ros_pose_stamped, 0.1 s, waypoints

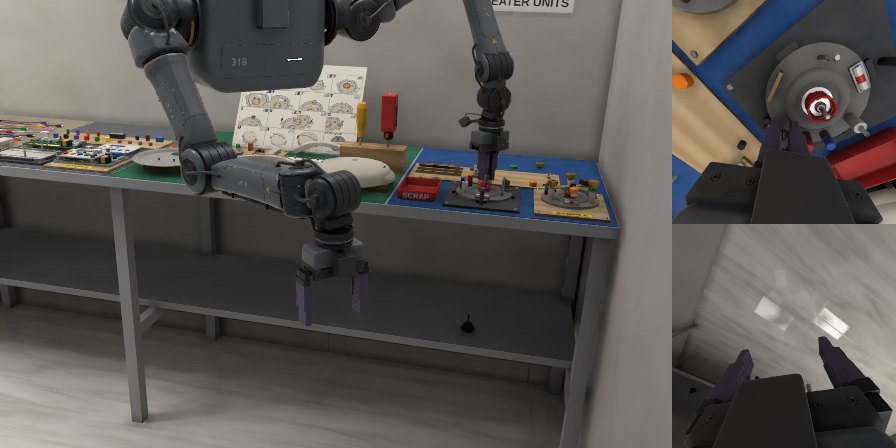R 587 -120 -3, 0 0 -100, 0 -100 0, 94. L 173 594 45, 0 0 -100, 0 -100 0, 15. Base. Camera 1499 -656 531, -81 48 -34, 50 86 2
right_pose: {position: {x: 0.5866, y: -0.1197, z: -0.0025}, orientation: {x: 1.000, y: 0.000, z: 0.000, w: 0.000}}
right_gripper: {position: 0.0940}
left_pose: {position: {x: 0.1731, y: 0.5942, z: 0.0450}, orientation: {x: 1.000, y: -0.002, z: -0.001, w: 0.001}}
left_gripper: {position: 0.0147}
base: {forward: 0.0000, left: 0.0000, turn_left: 0.000}

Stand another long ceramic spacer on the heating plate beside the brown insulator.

right_pose: {position: {x: 0.5870, y: -0.1199, z: -0.0027}, orientation: {x: 1.000, y: 0.000, z: 0.000, w: 0.000}}
left_pose: {position: {x: 0.1733, y: 0.5946, z: 0.0421}, orientation: {x: 1.000, y: -0.002, z: -0.007, w: 0.003}}
left_gripper: {position: 0.0247}
base: {forward: 0.0001, left: 0.0004, turn_left: 0.000}
